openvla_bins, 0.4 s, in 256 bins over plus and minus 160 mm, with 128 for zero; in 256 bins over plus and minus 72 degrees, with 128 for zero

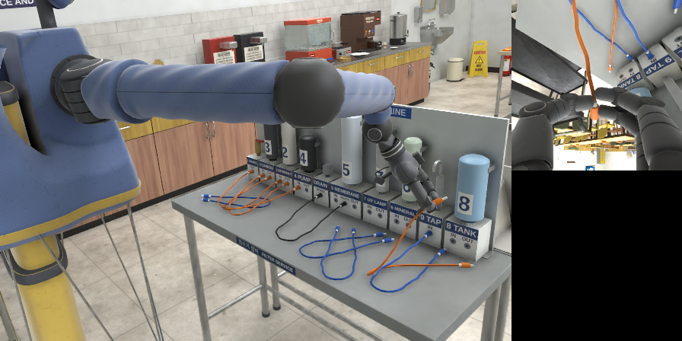R 474 94 1200, 61 77 19, 21 -39 90, 2, tips 0 -16 159, 15 6 161, -15 12 160. Camera 788, -8 -93 -36

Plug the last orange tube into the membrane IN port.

114 36 114 125 109 111 0 128 131 126 128 126 126 128 126 127
